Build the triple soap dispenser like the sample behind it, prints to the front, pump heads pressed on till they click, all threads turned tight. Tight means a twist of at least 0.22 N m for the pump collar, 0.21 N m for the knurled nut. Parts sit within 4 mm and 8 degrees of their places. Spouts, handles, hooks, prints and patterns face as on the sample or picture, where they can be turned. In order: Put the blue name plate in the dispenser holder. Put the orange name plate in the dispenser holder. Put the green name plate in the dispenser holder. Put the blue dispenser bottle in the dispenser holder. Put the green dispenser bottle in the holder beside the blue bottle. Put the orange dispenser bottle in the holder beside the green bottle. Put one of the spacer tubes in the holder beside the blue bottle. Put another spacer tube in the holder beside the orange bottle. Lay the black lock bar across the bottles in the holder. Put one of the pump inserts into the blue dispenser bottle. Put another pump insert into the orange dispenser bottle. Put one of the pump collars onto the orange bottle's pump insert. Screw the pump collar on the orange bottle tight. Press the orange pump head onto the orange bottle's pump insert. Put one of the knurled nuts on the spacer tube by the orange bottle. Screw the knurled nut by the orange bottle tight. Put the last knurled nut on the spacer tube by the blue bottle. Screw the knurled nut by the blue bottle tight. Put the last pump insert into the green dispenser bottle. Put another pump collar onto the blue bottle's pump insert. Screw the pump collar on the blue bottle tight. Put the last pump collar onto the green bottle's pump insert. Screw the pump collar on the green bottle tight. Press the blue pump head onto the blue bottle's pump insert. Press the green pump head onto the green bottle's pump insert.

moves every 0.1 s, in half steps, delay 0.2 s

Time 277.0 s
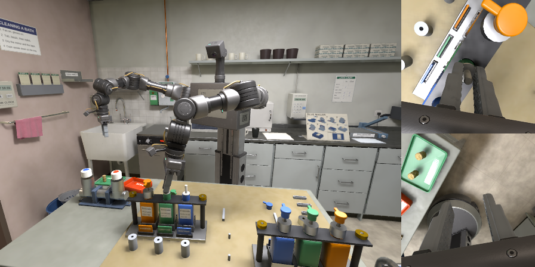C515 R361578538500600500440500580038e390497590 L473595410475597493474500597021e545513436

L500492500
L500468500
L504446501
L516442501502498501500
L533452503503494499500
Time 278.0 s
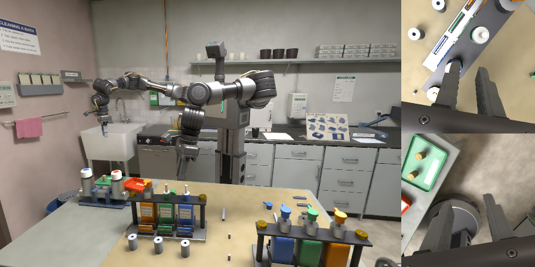C515 R360578538501600500440500580038e390496590 L493584411479598494461497592029e565504431

L628546508506474494500
L626548508506474494500
L626550508506474494500
L624552509506476494500
L626552508506474494500
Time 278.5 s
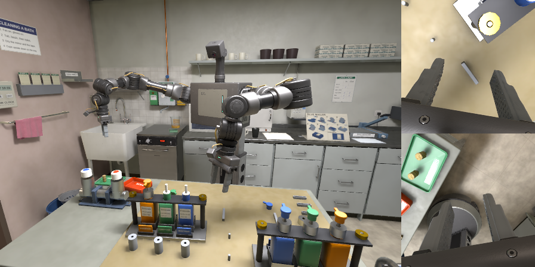C515 R360578538501600500440500580038e390496590 L528596413485599496439494579059e595512429

L626552508506474494500
L626550508505474493500e589520529
L625550507505474493500
L625546507505474493500
L626546508505474493500
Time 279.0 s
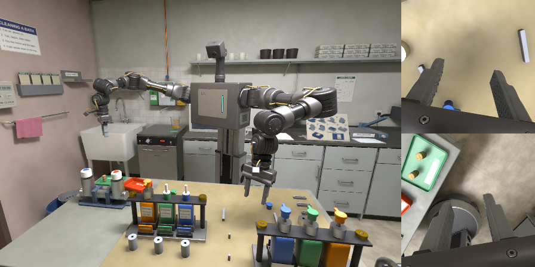C515 R361578538501600500440500580038e390496590 L562610415492600498421495561059e621519436

L626546508502474494500
L626544508503474492500
L623540506503476492500
L598530504502480494500
L570520505501486496500
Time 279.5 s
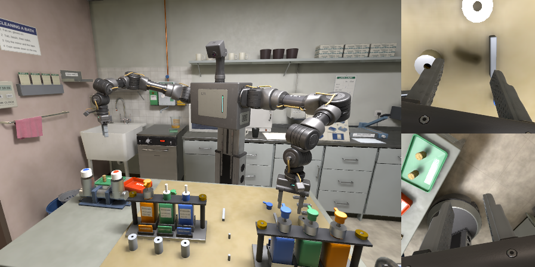C515 R361578538500600500440500580038e390496590 L596622417498600500408498540059e641524448

L535508504499492497500
hold
hold
L498500499
L499504497
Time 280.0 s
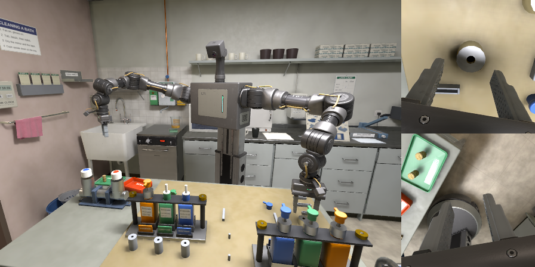C515 R360578538500600500440500580038e390496590 L606625418500600500406500534059e646525452

L496522492
L494540487
L493542489
L497534497
L500518500
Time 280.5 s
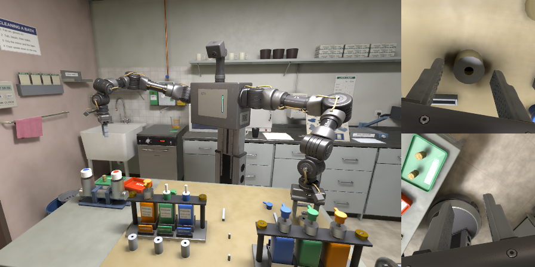C515 R361578538500600500440500580038e390496590 L605632416500600500406500534059e642527449

hold
hold
L500500500500500500460
L500500500500500500460
L500500500500500500460
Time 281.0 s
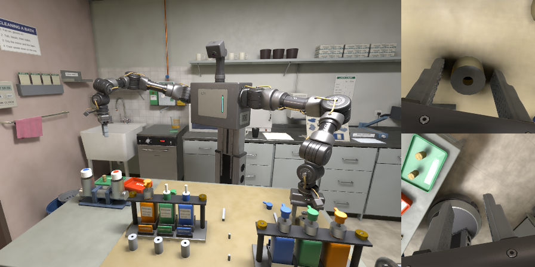C515 R361578538500600500440500580038e390496590 L605634416500600500406500534059e641527448

L500500500500500500460
L500498500500500500461
hold
hold
hold
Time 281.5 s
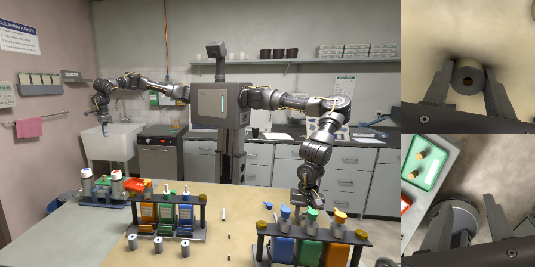C515 R361578538500600500440500580038e390496590 L605634416500600500406500534037e641527448

L497474501
L492450499500494500500
L469444498500474500500
L442448497500452500500e477484480
L412444493502430501500e452482460
L389438489502414501500e435482454
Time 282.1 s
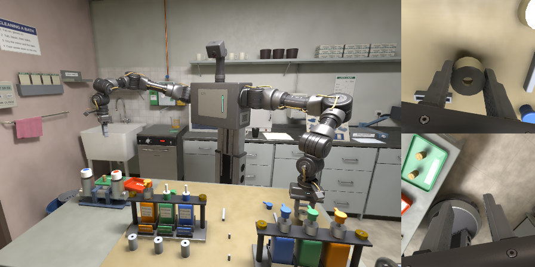C515 R361578538500600500440500580038e390496590 L600625415500600499402500521037e640525448

L381438490501406498500e420480449
L378438492501402498500e409476450
L378440492502402501500e399458455
L378442492502402501500e391440460
L379442490500400500500e392442469
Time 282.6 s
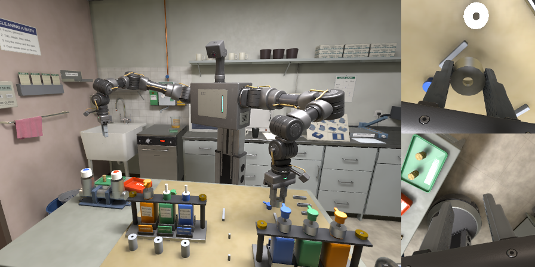C515 R360578538500600500440500580038e390497590 L570608413500600500419500441037e618517435

L378446492500400500500e389446479
L376448491500400500500e382450487
L375450488500398500500e381456495
L372456490499396502500e379466502
L372460490499396502500e373472511
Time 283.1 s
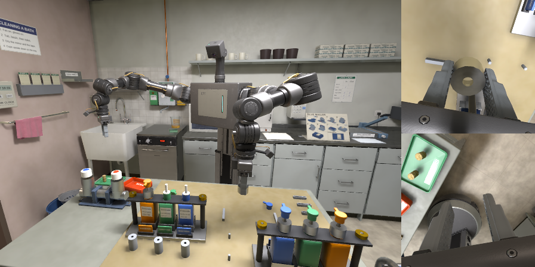C515 R361578538500600500440500580038e390496590 L536593410501600500499500400037e586503430

L374468490500398500500e371484519
L381476490500402500500e370492527
L401488493498418499500e393504529
L430494495497442501500
L465498496499470502500
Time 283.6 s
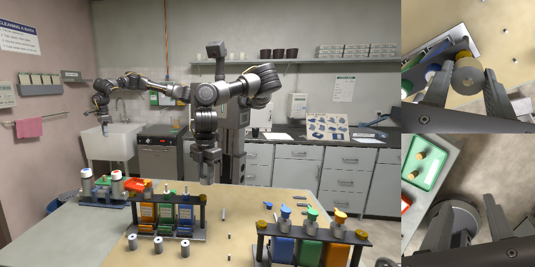C515 R360578538500600500440500580038e390497590 L502584407500600501580500440037e552499436

L492500497
hold
L502500501500500500500
L497500501
L485504506500498500500
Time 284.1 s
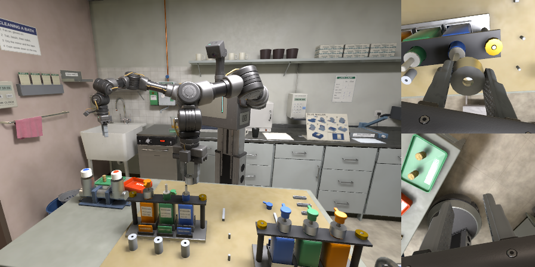C515 R361578538500600500440500580038e390497590 L496584407500600500590500457037e547501437

L475508510
L480510510
L490512505
L497520501
L500528500
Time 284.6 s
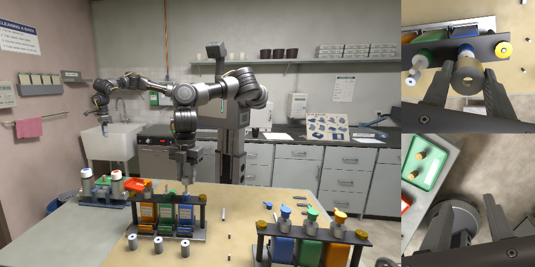C515 R360578538501600500440500580038e390497590 L492586408500600500591500458037e543503438

L500532500
L500532500
L500528500
L500524500
L499514502
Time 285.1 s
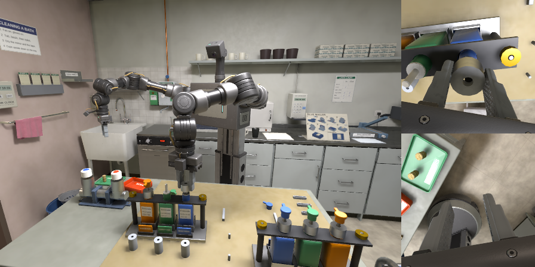C515 R360578538500600500440500580038e390497590 L491594408500600500591500458037e543508437

hold
L500500500
L503500499
hold
L502500501
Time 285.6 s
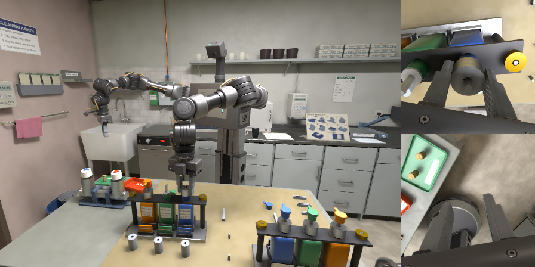C515 R360578538500600500440500580038e390497590 L491596408500600500591500458037e543509437

hold
L500502500
L500508500
L500512500
L500508500
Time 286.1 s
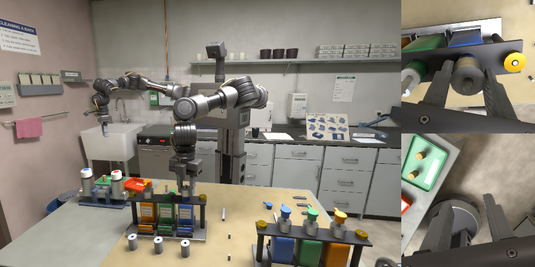C515 R361578538500600500440500580038e390497590 L491597408500600500591500458037e543509437

L500504500
hold
hold
L500502500500514500500
L500502500500536500500
L502500501498568499500e499478504
